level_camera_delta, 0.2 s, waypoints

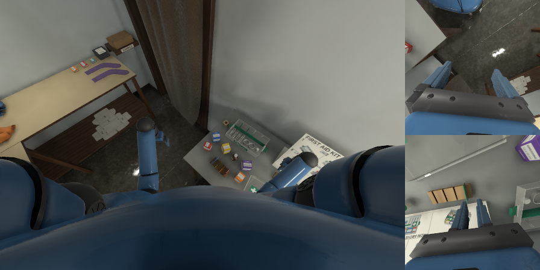R 487 828 195, 0 100 2, -72 -1 69, 22. L -259 742 333, -1 100 4, -100 -1 -3, 94. Base. Camera 938, 0 88 47, 100 0 0

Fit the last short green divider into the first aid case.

R507508483498500500500 L500500500 B500500500
